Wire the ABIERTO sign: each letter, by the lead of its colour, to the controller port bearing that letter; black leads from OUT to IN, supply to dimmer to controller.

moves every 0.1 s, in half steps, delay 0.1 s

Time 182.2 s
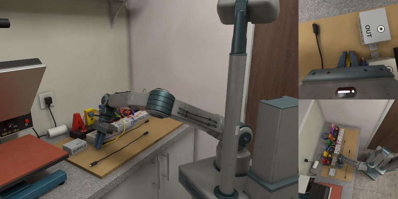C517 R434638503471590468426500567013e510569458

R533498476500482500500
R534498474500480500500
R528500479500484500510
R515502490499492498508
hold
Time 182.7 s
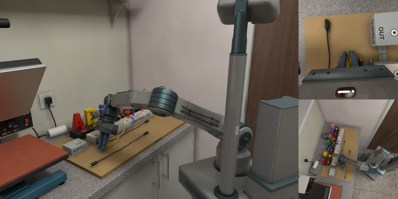C517 R440638498475590465418500557015e512566454

hold
R501498502
R505484506494500505500
R506470512485500510503
R511466521475500517500
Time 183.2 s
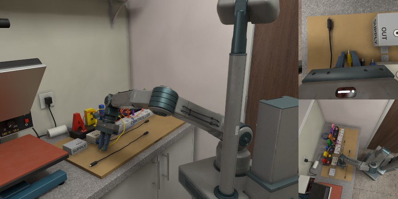C517 R441637498475589463418500557021e513565455

R515472529467500524500
R515478530465500524500
R512486528470500520500
R509492518478500514500
R506494512485500510503
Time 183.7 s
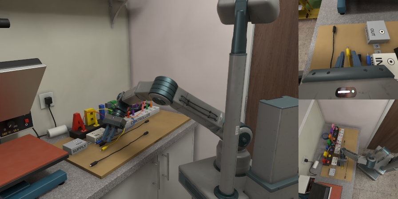C517 R445630505459570441418500557024e513559470

hold
hold
hold
hold
hold
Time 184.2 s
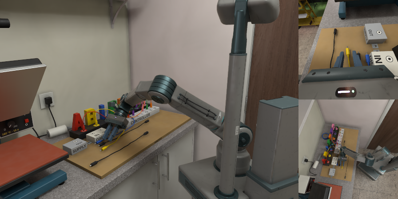C517 R445629507456564437418500557027e513559474

R493508486498494501493
R486516473498490501500
R486528473500492500500
R490534480500494500500
R495532489
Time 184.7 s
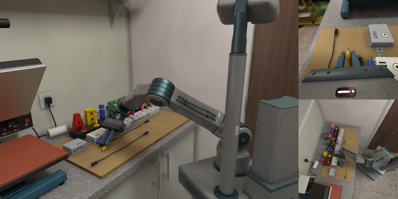C517 R443633502460564434415500552020e511561473

R498524496
R501512497
hold
R500504500
R500504500500500500480
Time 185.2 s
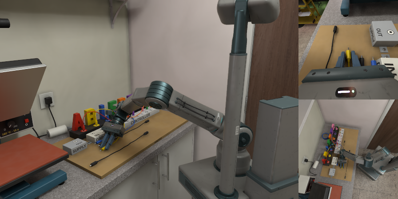C517 R442638501460563433414500551020e510564473

hold
hold
hold
hold
hold
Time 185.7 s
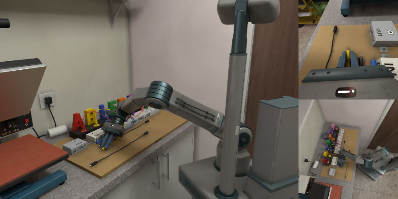C517 R442638501460563433414500551013e510564473

R501480502503498496500
R502456504504492495500
R507434510512480494500
R514428518521468492500
R517434525525462492500
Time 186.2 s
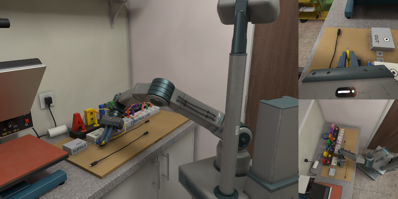C517 R443628502470569434409500542013e511562473

R521446532529458492500
R524456537532458493500
R525464541533460494500e505490515
R529468548534460496500e510484511
R533470555536462500500
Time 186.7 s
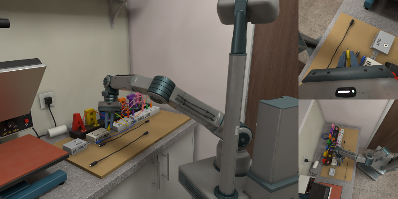C517 R449615512497587451400499505013e512560477

R533474560538464503500
R534476561539464505500
R535476568540466509500
R535478569539468511500
R535480572539468511500
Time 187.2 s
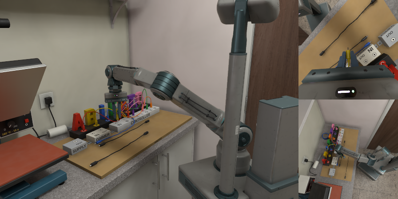C517 R458608529502599486404498471013e515555473

R534480575539470514500e522480464
R533480578539472518500e527478464
R531480578538472521500
R527480579537472524500
R519482580538474526500
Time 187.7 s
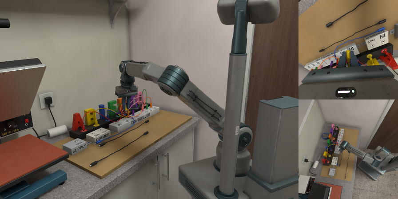C517 R467603550485597519416498446013e523548464

R508486581537476528500
R498494580533478530500
R487530567529484526500
R480566553522490520500
R471582535513496512500
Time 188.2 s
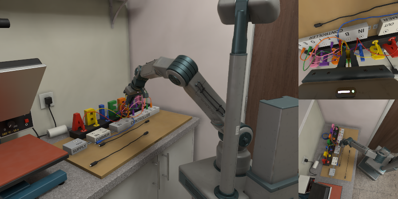C517 R467605570458581542429499430013e531540467

R468578525
R469566518499500503500
R472550516
R480534513
R486520507
